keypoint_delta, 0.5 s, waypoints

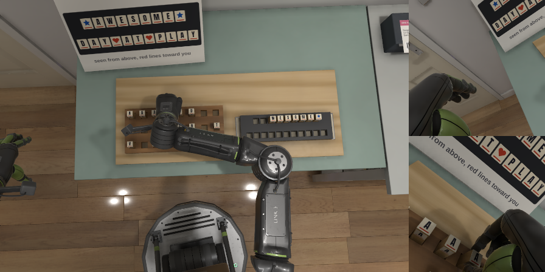R -128 1007 234, 0 100 0, -4 0 100, 7, tips 15 30 125, 16 61 126, 7 43 74, -10 40 66, -21 39 60. L -460 817 59, 0 100 0, 20 0 -98, 96, tips 15 12 123, 21 -106 124, 4 -106 125, -13 -107 122, -28 -104 102. Base. Camera 1060, -1 99 15, 100 1 0

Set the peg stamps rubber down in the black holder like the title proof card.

R501473500500500506501500493t501516494i502484494m500500497r500500497l500500497 L500500500500500500500500500 B500500500
